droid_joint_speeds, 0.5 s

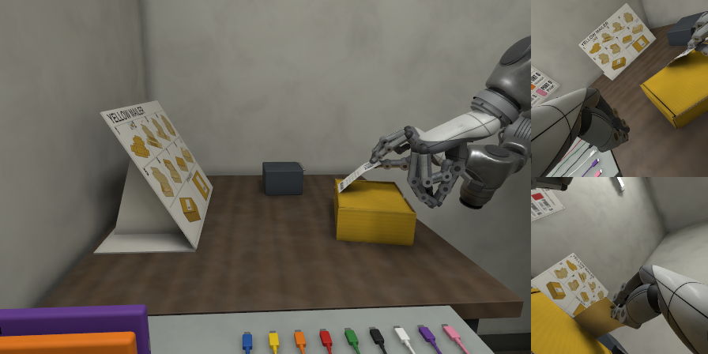R joints 13 6 -48 76 -93 -61 99, 625 -26 146, 85 -24 -46, 48 4 87, 0, tips 17 43 134, 26 55 136, 9 53 135, -11 47 60. L joints 43 58 -75 119 18 -66 83, 582 211 134, 0 0 -100, -100 6 0, 0, tips 17 -43 134, 26 -53 135, 6 -53 135, -11 -44 65. Torso joints 857. Base. Camera 799 795 315, 10 -96 -26, -99 -10 1

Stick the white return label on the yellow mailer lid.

[-0.07, 0.01, -0.08, -0.10, -0.10, -0.08, 0.16, 1.00, 0.000, 0.000, 0.000, 0.000, 0.000, 0.000, 0.000, 0.000, 0.000, 0.000, 0.000, 0.000, 0.32, -0.42, -0.04, -0.36, 0.46, -0.20, -0.06, 1.00, 0.000, 0.000, 0.000, 0.000, 0.000, 0.000, 0.000, 0.000, 0.000, 0.000, 0.000, 0.000, 0.001, 0.000, 0.000, 0.000]
